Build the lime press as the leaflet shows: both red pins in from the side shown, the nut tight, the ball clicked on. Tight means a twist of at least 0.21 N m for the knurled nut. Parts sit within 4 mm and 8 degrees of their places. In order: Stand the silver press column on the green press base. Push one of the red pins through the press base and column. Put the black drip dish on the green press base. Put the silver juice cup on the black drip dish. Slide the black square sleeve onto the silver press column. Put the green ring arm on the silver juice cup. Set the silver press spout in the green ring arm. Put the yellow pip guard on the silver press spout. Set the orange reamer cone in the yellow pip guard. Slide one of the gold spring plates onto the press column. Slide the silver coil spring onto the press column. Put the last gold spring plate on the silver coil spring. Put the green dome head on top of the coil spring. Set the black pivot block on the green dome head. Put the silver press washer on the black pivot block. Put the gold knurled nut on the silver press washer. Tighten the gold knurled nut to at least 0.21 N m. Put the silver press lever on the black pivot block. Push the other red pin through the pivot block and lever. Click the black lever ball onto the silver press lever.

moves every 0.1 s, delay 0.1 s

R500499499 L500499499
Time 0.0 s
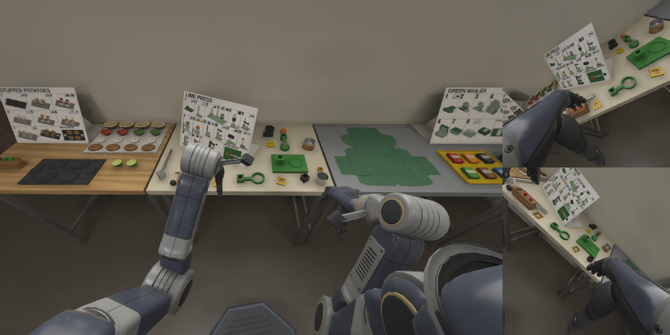C548 R555621313500600500485500599096t515488623i521606624m504606625r487607622l472604602e547636253 L472622346500600500515500401096t515512623i521394624m504394625r487393622l472396602e451626271 E492548

B503501499
B509503497
B518506495
B528510492
R497501502 L497502502 B537513490
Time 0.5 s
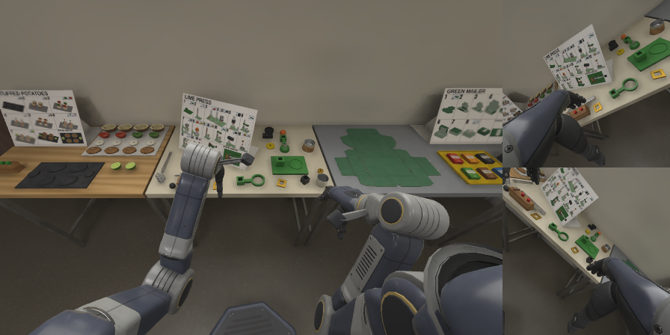C548 R555621314500600500485500599096t515488623i521606624m504606625r487607622l472604602e547636254 L472622346500600500515500401096t515512623i521394624m504394625r487393622l472396602e451626271 E492548

B544515488
B549517486
B553518484
L500499499 B556519484
B558519484
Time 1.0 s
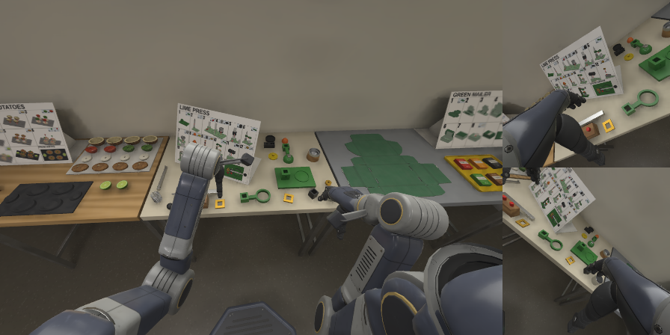C548 R555622313500600500485500599096t515488623i521606624m504606625r487607622l472604602e548636251 L472622346500600500515500401096t515512623i521394624m504394625r487393622l472396602e452626268 E492548

B557519484
B555518484
B552517485
B547516486
B540514488
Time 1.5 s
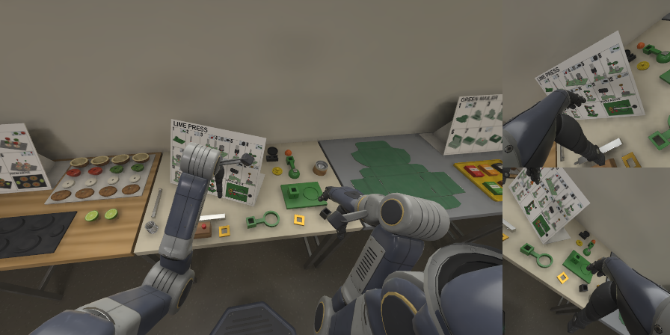C548 R555621313500600500485500599096t515488623i521606624m504606625r487607622l472604602e549636250 L472622345500600500515500401096t515512623i521394624m504394625r487393622l472396602e452626267 E492548

B532511491
B524509493
B515506496
B506502498
hold
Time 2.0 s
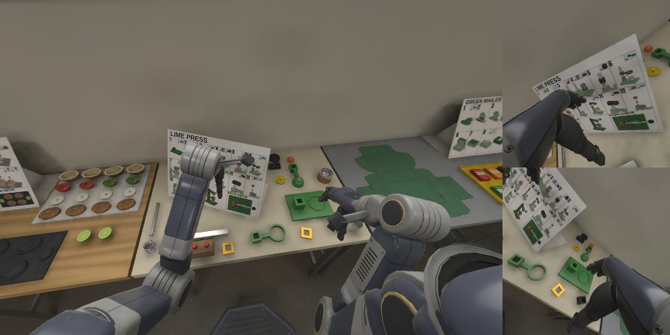C548 R555621312500600500485500599096t515488623i521606624m504606625r487607622l472604602e548636251 L472622345500600500515500401096t515512623i521394624m504394625r487393622l472396602e452626269 E492548

hold
hold
hold
hold
hold
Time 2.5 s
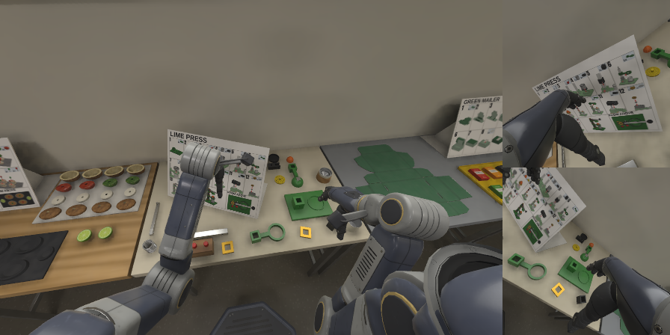C548 R555622313500600500485500599096t515488623i521606624m504606625r487607622l472604602e547636253 L472622346500600500515500401096t515512623i521394624m504394625r487393622l472396602e451626271 E492548

hold
hold
E506507
E520524
E533540
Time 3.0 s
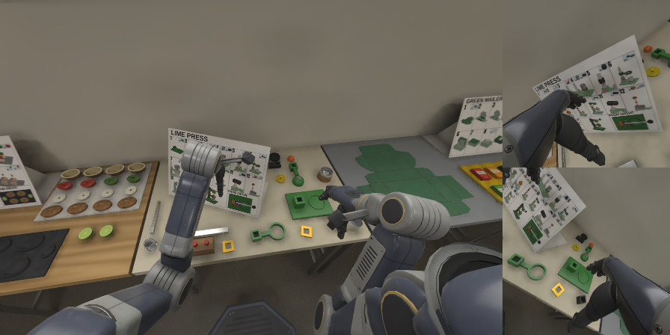C549 R556621313500600500486500599096t515488623i521606624m504606625r487607622l472604602e547635253 L473622346500600500514500401096t515512623i521394624m504394625r487393622l472396602e451625271 E492549

E535542
hold
hold
hold
hold
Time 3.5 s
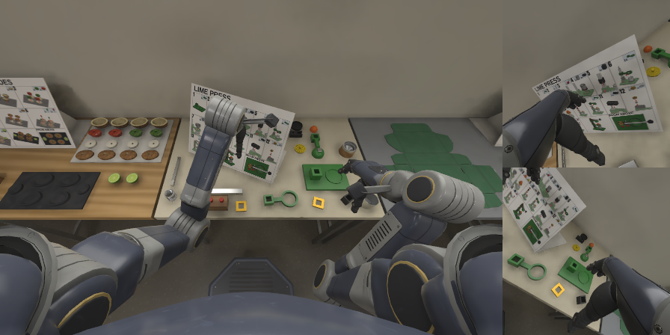C558 R567618306500600500500500600096t515488623i521606624m504606625r487607622l472604602e550632248 L489619351500600500500500400096t515512623i521394624m504394625r487393622l472396602e457622280 E500558

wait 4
Ri501500500r500495501
Rm501500500r500472499l501485506
Ri502500500m502500500r501440477l505454502
Rr502442452l507437477
Rr505467448l506453454
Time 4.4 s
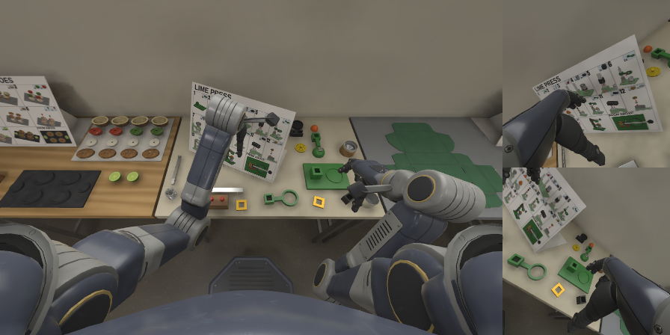C558 R567618306500600500500500600096t515488623i523605624m505606625r485558611l473571608e550632248 L489619351500600500500500400096t515512623i521394624m504394625r487393622l472396602e457622280 E500558

Rr502492472l504483460
Rr500500489l500499479
Rl501500496
R496499503t500506501i500490501m500493500r500500496l501500496 L495497501501501500500
R488499511t500512501i500485501m500488500r500500498 L486491504502504501500
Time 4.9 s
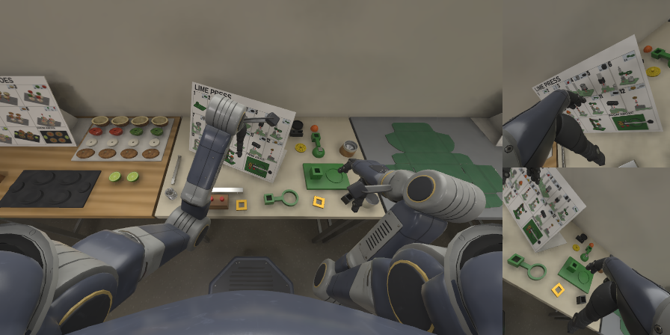C558 R567618306500600500500500600096t515488623i523605624m506606625r490540568l479538562e550632248 L489619351500600500500500400096t515512623i521394624m504394625r487393622l472396602e457622280 E500558

R478500518t500512501i501487500m500488500 L475484507503507501500
R466502522t500513500i501489500m500488500 L465478510504509501500
R458506522500500500500t500512500i500488500m500488500 L459474511505510502500
R455510518500500499500t500513500i500487500m501488500 L457472510506510502500
R455514514500500498500t500512500i500488500m501488500 L457472509505510502500
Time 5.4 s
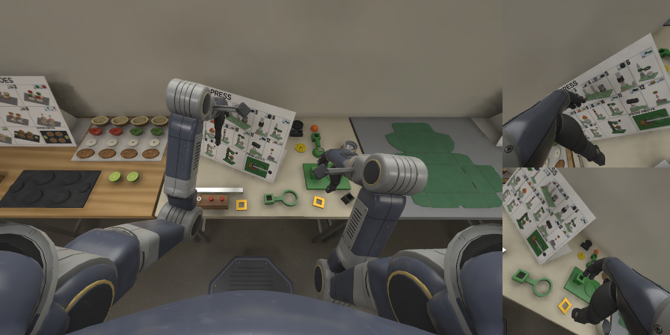C558 R551620317500600499500501600062t515508624i524582625m506586625r490540566l479539560e550632250 L473608356497600508485507401096t515512623i521394624m504394625r487393622l472396602e453621283 E500558

R454518510500500498500t500511500i500495500m500488500 L457472508505509502500
R454520508500500498500t500508500i500496500m500495500 L457472507505508502500
R455521507500500497500t500502500m500496500 L457473506504508502500
R456523506501500496500t500498500i500499500m500499500 L456473504504507502500
R456524505501500496500t500504499i500497499m500496499r500500499 L456473502504506502500
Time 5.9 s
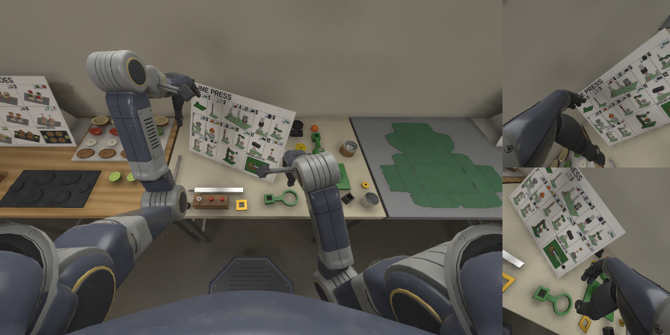C558 R526631323506600498500502600039t515520624i524573625m506574625r490540566l479539560e550632248 L449593361496598517468515406096t515512623i521394624m504394625r487393622l472396602e443614293 E500558

R457525504501500496500t500501500i500499500m500499500r500501500 L456474498503505502500
R458526504501500496500t500504500i500498500m500498500 L455476495502504502500
R458527504500500495500t500500501i500501500m500501500r500500501 L455478491502502503500
R458527504500500495500i500501500 L456481485
R460527505501499495500t500499500m500501500 L458486478499499501500e460489494
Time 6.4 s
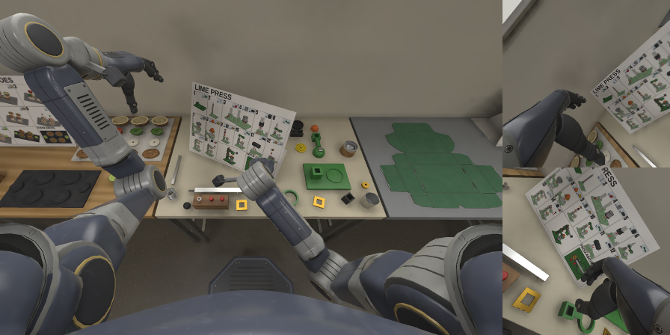C558 R503645326515599499501501600035t515522625i524572625m506572625r490540566l479539559e548632253 L424580359493597522461518410096t515512623i521394624m504394625r487393622l472396602e431605300 E500558

R462528505501499494500 L463494471496496501500e441495476
R466526505501500495500 L470502463494494500500e437500461
R474520504500500496500 L479512458493492497500e447504453
R483513503500500497500 L488519456492491495500e459508450
R492506501 L497523457491491495500e472510451
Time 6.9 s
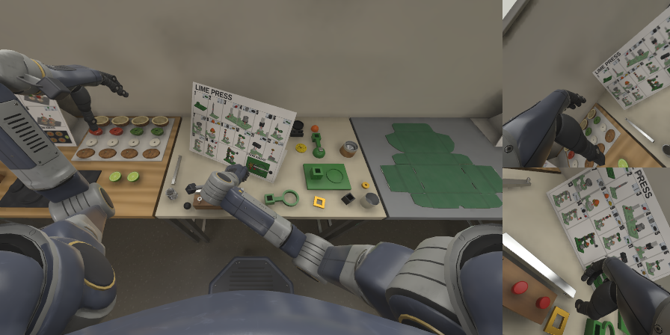C558 R486659329526597500500500600037t515521624i524572625m506573625r490540566l479539559e540629263 L408582341493599512470510405096t515512623i521394624m504394625r487393622l472396602e404603285 E500558

L501523460492491494500e482510456
L503518469494493495500e491509466
L503513479496496496500e496506478
L502506490497498498500e498502489
R501500500 Le499500498
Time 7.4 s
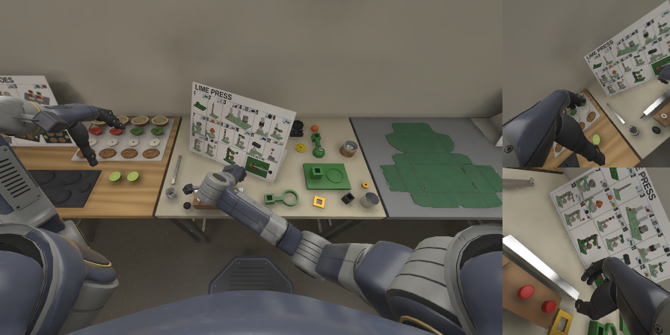C558 R484660329526597500500500600037t515521624i524572625m506573625r490540566l479539559e537628264 L408592324500600501483501402096t515512623i521394624m504394625r487393622l472396602e395608265 E500558

hold
hold
hold
hold
R501499498 L501498498
L501498497
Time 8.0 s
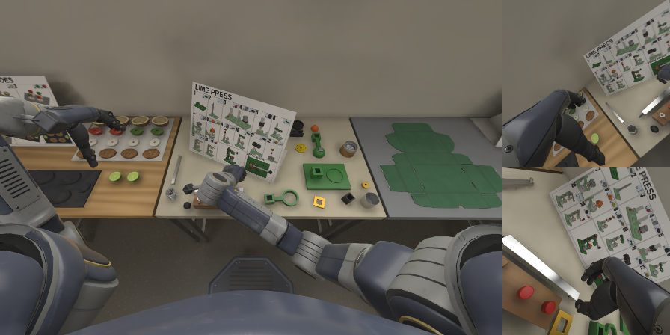C558 R484660329526597500500500600037t515521624i524572625m506573625r490540566l479539559e538628264 L408592324500600500483500401096t515512623i521394624m504394625r487393622l472396602e395608264 E500558

R501499498
hold
hold
R501511500
R501521501
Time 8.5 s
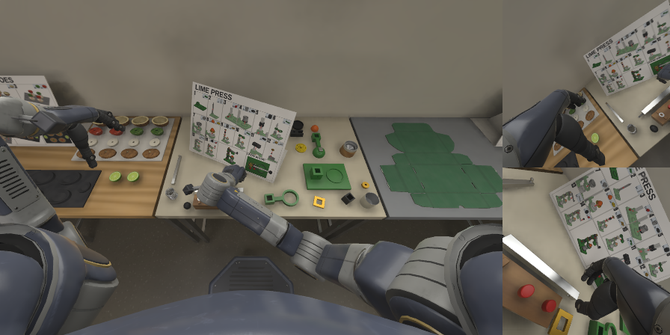C558 R484660329526597500500500600037t515521624i524572625m506573625r490540566l479539559e538628264 L408592323500600500483500401096t515512623i521394624m504394625r487393622l472396602e395608264 E500558

R501521500
R501516499
R501513499
R501511499
R501507499
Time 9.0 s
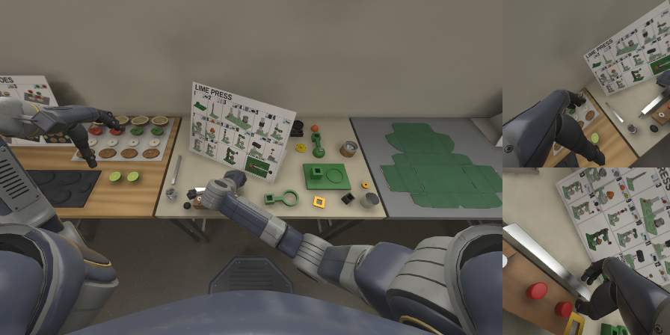C558 R484670329526597500500500600037t515521624i524572625m506573625r490540566l479539559e539629263 L408592323500600500483500401096t515512623i521394624m504394625r487393622l472396602e395608264 E500558

hold
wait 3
Rt500505500i500497500m500496500
Ri500496500m500495500
Rt500505500i500496500m500495500
Rt500504500i500496500m500495500
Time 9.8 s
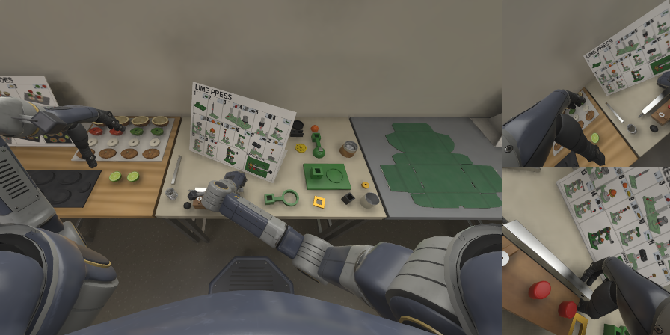C558 R484671329526597500500500600030t515524624i524570625m506569625r490540566l479539559e539629262 L408592323500600500483500401096t515512623i521394624m504394625r487393622l472396602e395608264 E500558

Rt500504500i500496500m500495500
Rt500504500i500496500m500495500
Rt500504500i500496500m500495500
Rt500504500i500496500m500495500
Rt500499500i500496500m500501500
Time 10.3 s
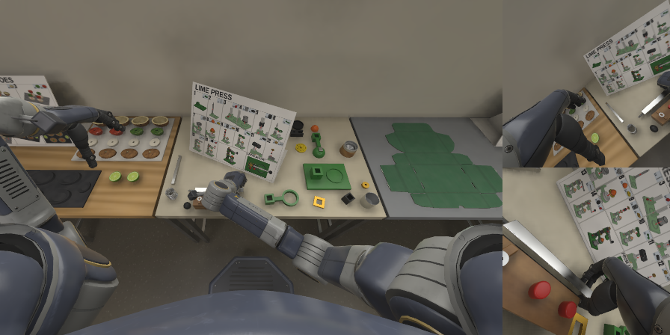C558 R484671329526597500500500600019t515530625i524564625m506563626r490540566l479539559e539629262 L408592323500600500483500401096t515512623i521394624m504394625r487393622l472396602e395608264 E500558

Rt500501499i500499500m500498499
Rt500509497i499497499m499495498r500500499l500500499
Rt501518495i499494498m499490497r500500497l500500498
Rt502523492i498490496m499488495l501500497
R502499499t502521493r500500497
R504499503r500500497l501501497
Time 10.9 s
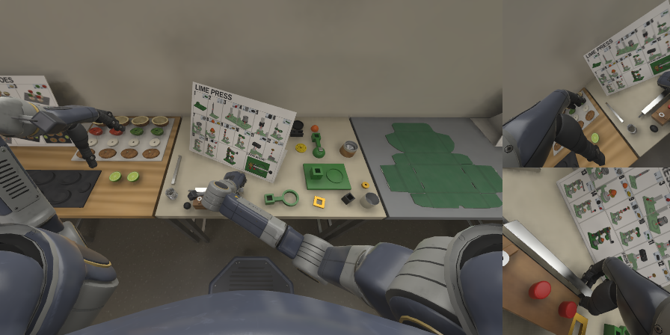C558 R484671329526597500500500600015t515532624i523562625m506562626r490540564l479539557e539629262 L408592323500600500483500401096t515512623i521394624m504394625r487393622l472396602e395608264 E500558

R507499507i499491497r500500497 L502499499
R509499510t502521493r500500497l500500498
R509499510r500500497l500500498
R508499509
R509499509r500501497l500501498
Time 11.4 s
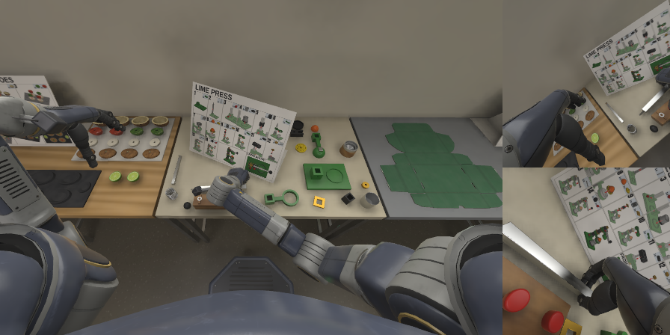C558 R488671334526597500500500600015t514531624i524561625m506561625r491540559l479540553e540629263 L408592324500600500483500401096t515512623i521394624m504394625r487393622l472396602e395608264 E500558

R508499509
R507499508
R505499505t504522492r499501499l500501499
hold
hold
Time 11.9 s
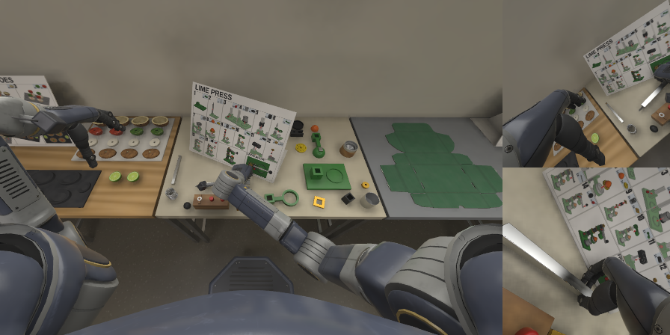C558 R491671338526597500500500600015t514531624i524561625m506562625r490541557l478541551e540629264 L408592324500600500483500401096t515512623i521394624m504394625r487393622l472396602e395608264 E500558

Rr500502499
Rt503516495i499494499m500491497r500501499
Rt501506499i500498500m500497499r500499500
Rt500499500i500501500m500501500
Rt500498500i500502500m500502500
Rt500497500i500503500m500503500
Rt500496500i500504500m500504500
Rt501494500i500506500m500507500r500499502l500500503
Rt501496500i500505500r500499506l500499503
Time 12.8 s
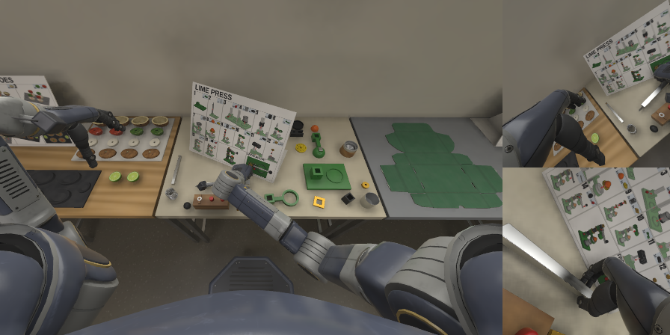C558 R491671338526597500500500600022t514527625i524564625m506565626r490541556l478541551e540629264 L408592324500600500483500401096t515512623i521394624m504394625r487393622l472396602e395608264 E500558

Rl501498506
Ri500502500m500501499l501498504
Rr500500502l500500503
Rr500500502l500500502
Rr500500502
Rr500500502
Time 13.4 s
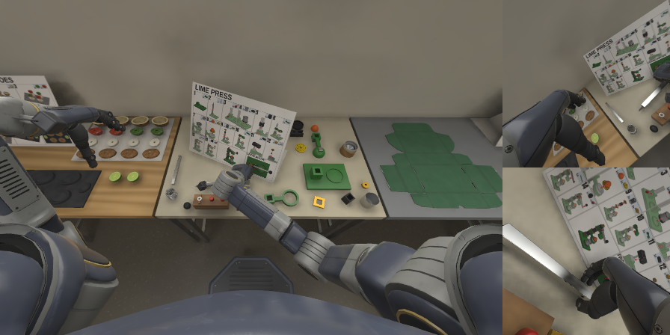C558 R491671338526597500500500600032t515523624i524570625m506571625r490540564l479540558e540629264 L408592324500600500483500401096t515512623i521394624m504394625r487393622l472396602e395608264 E500558

Rr500500502l500500501
R501498499t500498500i500502500m500502500
R501488499
R500479499
R493476499
R485480498500499500500
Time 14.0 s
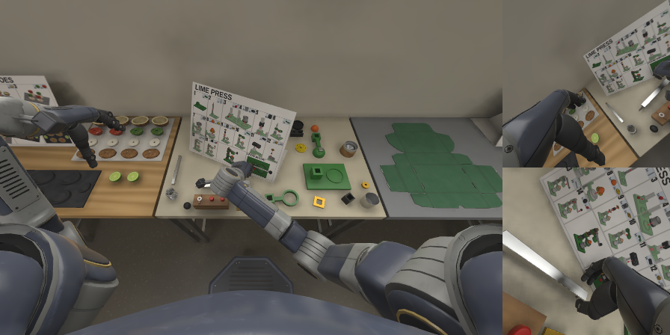C558 R490666338526597500500500600036t515522624i524572625m506573625r490540566l478539559e540629264 L408592324500600500483500401096t515512623i521394624m504394625r487393622l472396602e395608264 E500558

R472487497500498500500
R462494496500497500500
R465497497501496500500
R476498498500496500500
R488498498500497500500
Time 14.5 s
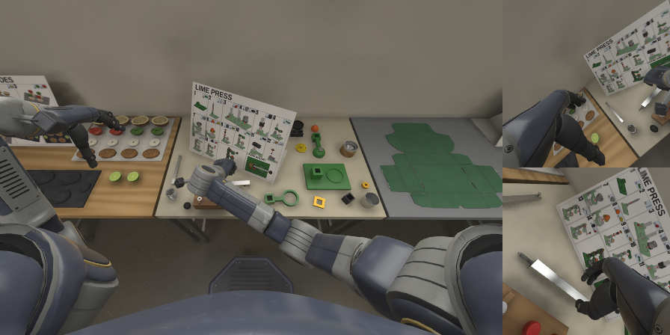C558 R474661337526596502495500600036t515522624i524572625m506573625r490540566l478539559e531624271 L408592323500600500483500401096t515512623i521394624m504394625r487393622l472396602e395608264 E500558

hold
hold
hold
hold
hold
R501510499500500501500
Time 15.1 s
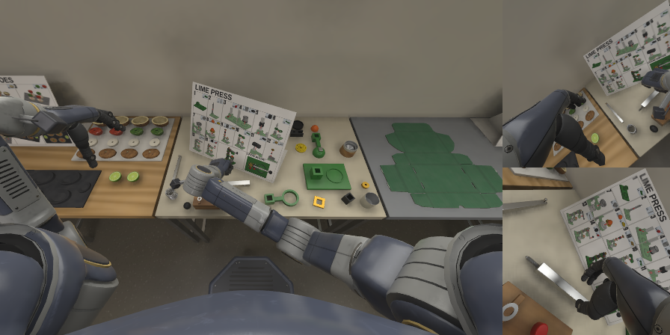C558 R472660336526596502493500600036t515522624i524572625m506573625r490540566l478539559e529623271 L408592323500600500483500401096t515512623i521394624m504394625r487393622l472396602e395608264 E500558

R502520499
R503521499
R502515499
R501513499
R500511499
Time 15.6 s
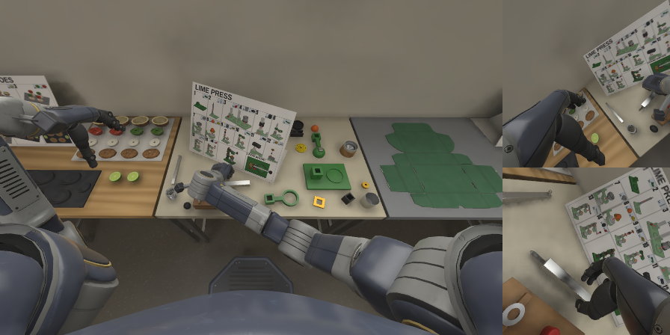C558 R472669337526597502493500600036t515522624i524572625m506573625r490540566l478539559e530624270 L408592323500600500483500401096t515512623i521394624m504394625r487393622l472396602e395608264 E500558

R501507499
hold
hold
Rt500505500i500497500m500497500
Rt500506500i500496500m500496500
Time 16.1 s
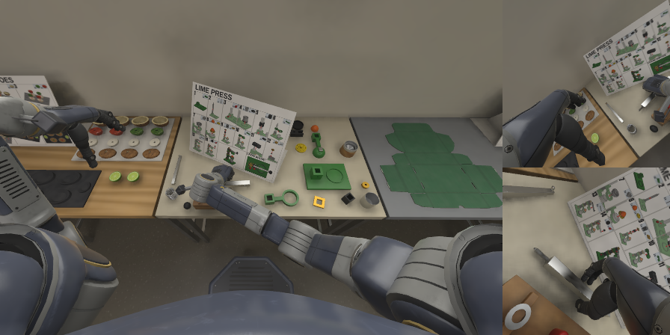C558 R472672337525597502493499600036t515522624i524572625m506573625r490540566l478539559e530624270 L408592324500600500483500401096t515512623i521394624m504394625r487393622l472396602e395608264 E500558

Rm500496500
Rt500505500i500496500m500496500
Rt500504500i500496500m500496500
Rt500504500i500496500m500496500
Rt500499500i500495500m500496500
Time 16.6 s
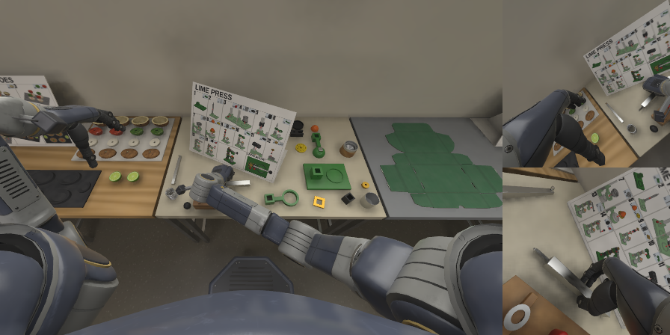C558 R472672337525597502493499600023t515529625i524567625m506566625r490540566l478539559e530624270 L408592324500600500483500401096t515512623i521394624m504394625r487393622l472396602e395608264 E500558

Ri500495500m500496500
Ri500495500m500496500
Ri500495500m500496500
Ri500495500m500495500
Ri500494500m500501500
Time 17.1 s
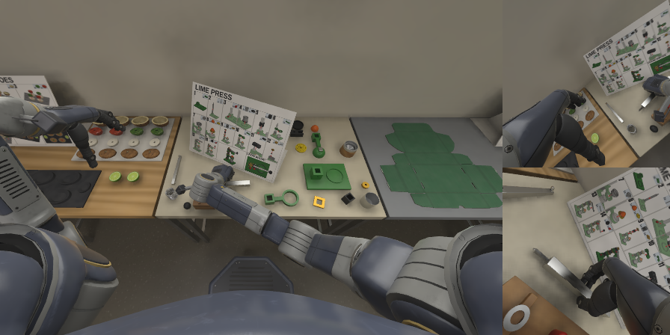C558 R472671337525597503493499600019t515527625i524561626m506561625r490540566l478539559e530624270 L408592324500600500483500401096t515512623i521394624m504394625r487393622l472396602e395608264 E500558

Rt501505499i500498499m500498499
R501501497t501514497i499495498m500495498r500501498l501500498
Rt502521493i498491496m499491496r500500497
R501499498t502522493i498489496m499490496r500500497l501500497
R501490498i498488496m499489495r500500497
R501480499t502517495i499489497m500490496r500500497l500500498
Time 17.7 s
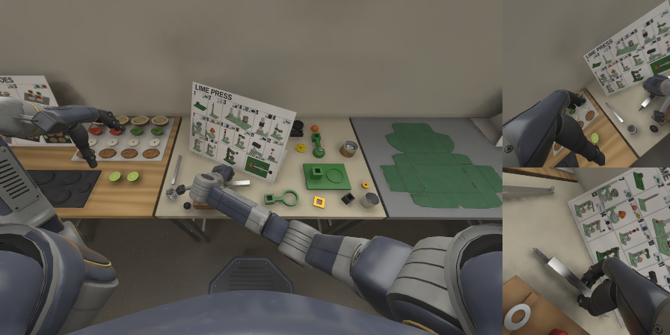C558 R472671337525597502493499600015t515531624i523560625m506560625r490540563l479539557e530624270 L408592323500600500483500401096t515512623i521394624m504394625r487393622l472396602e395608264 E500558

R500473501t502520493i498489496m500490495r500500497l500500498
R500474500t502521493i498488496r500500497l500500498
R500483499l500501498
R500492499m499490496r500501497l500501498
hold
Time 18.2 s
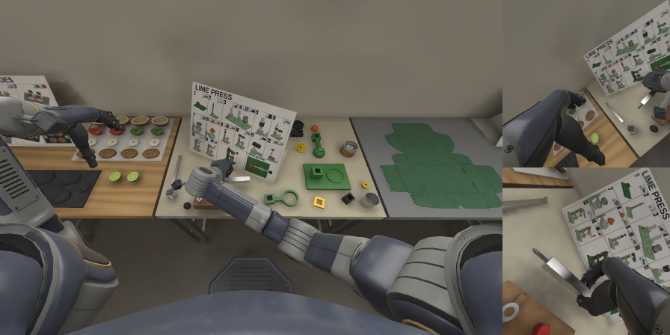C558 R472662336525597502493500600015t515530624i524560626m507560625r490540559l479540554e530624271 L408592323500600500483500401096t515512623i521394624m504394625r487393622l472396602e395608264 E500558

Rl500501498
R502496499500500501500
R508485501499501505500t501521493m499489495r499501499
R515473503498502509500
R522464505498502513500
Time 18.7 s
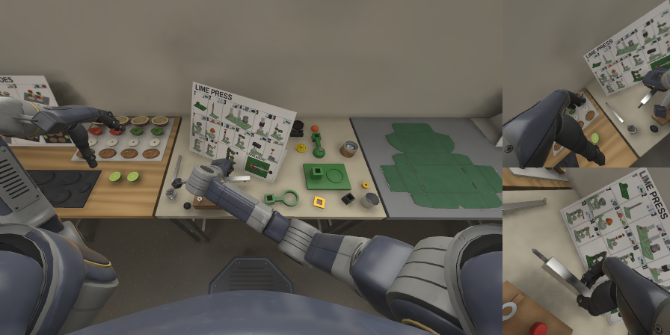C558 R473660337523597501494500600015t515530624i524560626m507560625r490541557l478541551e531624270 L408592323500600500483500401096t515512623i521394624m504394625r487393622l472396602e395608264 E500558

R528459507497503516500r500502499
R534458507497503517500
R536460506497503518500
R538464506497503518500
R540468506497503517500
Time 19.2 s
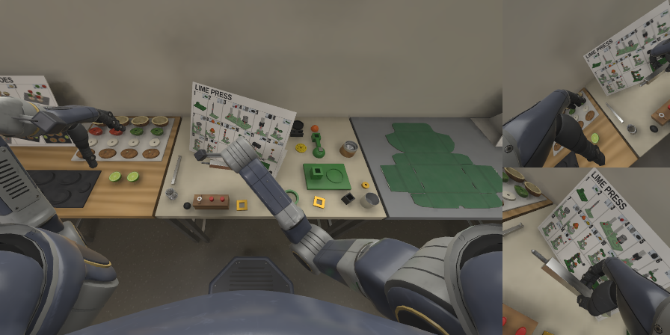C558 R487640340493600496498504600015t515530624i524559626m507560625r490543556l478541551e539627267 L408592323500600500483500401096t515512623i521394624m504394625r487393622l472396602e395608264 E500558

R542473506497503517500
R544477506496503518500
R546481506496503518500
R547485507497503518500
R548490506497503517500
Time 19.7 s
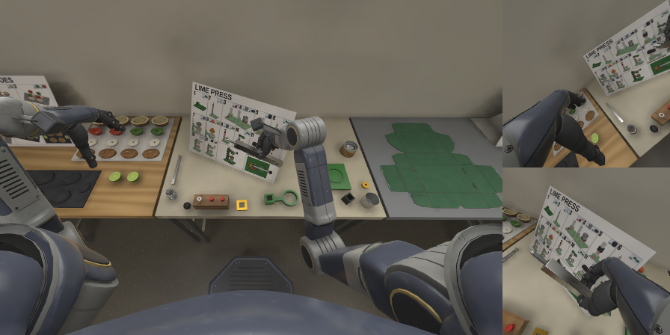C558 R509626344460591491501511599015t514530624i524559626m507560625r490543556l478541551e545629266 L408592323500600500483500401096t515512623i521394624m504394625r487393622l472396602e395608264 E500558

R549493506497504517500
R550498506497504518500
R551502506497503518500t504522493i498490496
R551507506497503518500
R551511506497503518500
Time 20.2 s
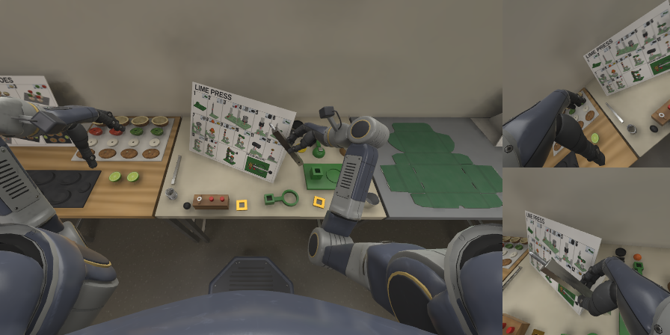C558 R534624348432573489503517598015t514530624i524559626m507560625r490543556l478541551e550628268 L408592323500600500483500401096t515512623i521394624m504394625r487393622l472396602e394608264 E500558

R550516506497503517500
R547518506497503516500
R538516505498502513500
R527511503499502508500
R513505500499501504500
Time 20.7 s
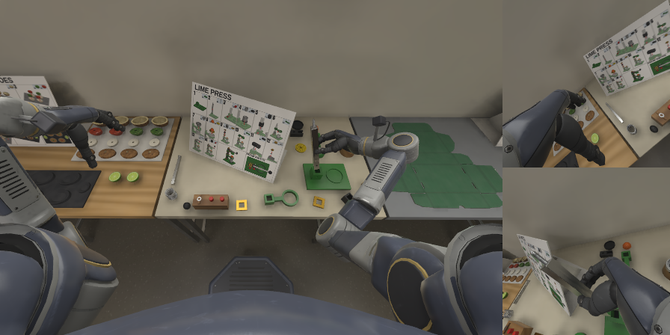C558 R559632352413548490502524597015t514530624i523559625m507560625r490543556l478541551e556625275 L408592323500600500483500401096t515512623i521394624m504394625r487393622l472396602e394608263 E500558

R503501499
hold
hold
Rt505521493m499488494
hold
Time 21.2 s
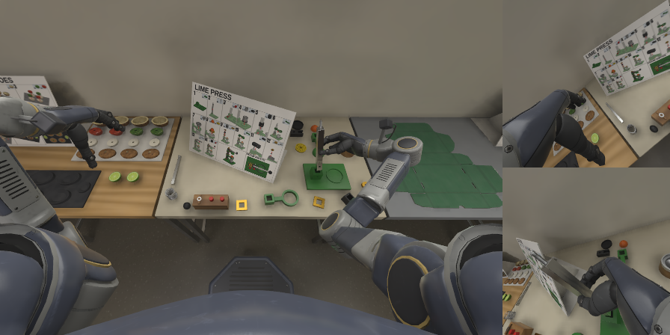C558 R562634352411545490502525597015t514530624i523559625m507560625r490543556l478541551e558625276 L408592323500600500483500401096t515512623i521394624m504394625r487393622l472396602e394608264 E500558

R501499499499501499500
R501501499498503498500
R500503499498503498500
R500505499499502499500
R500505499
